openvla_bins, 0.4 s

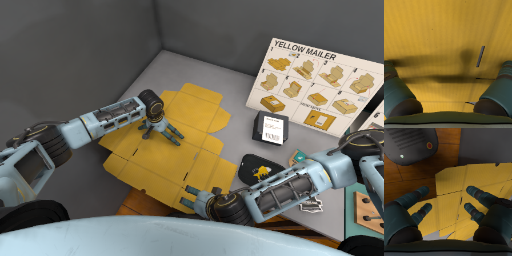R 15 243 572, -34 26 91, -84 -51 -17, 63, tips 19 -40 124, 19 40 124, -19 40 124, -19 -40 124. L -138 27 768, 0 51 86, -91 -36 21, 112, tips 20 95 112, 19 -95 112, -19 -96 112, -19 96 112. Base. Head 6 59. Camera 1469, 0 -51 -86

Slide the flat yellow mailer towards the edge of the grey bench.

128 128 128 128 128 128 144 128 128 128 128 128 128 128 128 128 128 128 128 128 128 128 128 128 128 255 127 128 128 128 129 128 128 129 128 128 127 128 128 128 128 128 128
